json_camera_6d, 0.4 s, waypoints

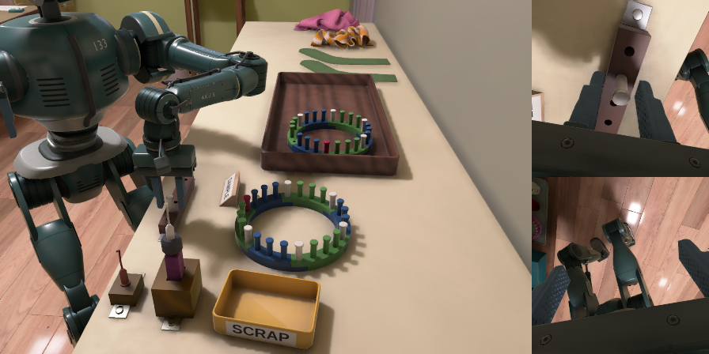R -501 -69 751, 0 86 51, -91 22 -35, 110. L -194 50 900, 0 85 52, -100 -2 4, 32. Base. Camera 554, 0 -86 -52
{"right": {"position": [-0.501, -0.069, 0.751], "rotation": [0.416, 0.466, -0.780, -0.909, 0.218, -0.355], "gripper": 0.110}, "left": {"position": [-0.194, 0.050, 0.900], "rotation": [-0.045, 0.519, -0.854, -0.999, -0.020, 0.041], "gripper": 0.032}, "base": [0.000, 0.000, 0.000]}

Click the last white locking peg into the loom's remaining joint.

{"right": {"position": [-0.500, -0.069, 0.752], "rotation": [0.416, 0.466, -0.780, -0.909, 0.218, -0.355], "gripper": 0.110}, "left": {"position": [-0.194, 0.050, 0.900], "rotation": [-0.045, 0.517, -0.855, -0.999, -0.020, 0.040], "gripper": 0.000}, "base": [0.000, 0.000, 0.000]}
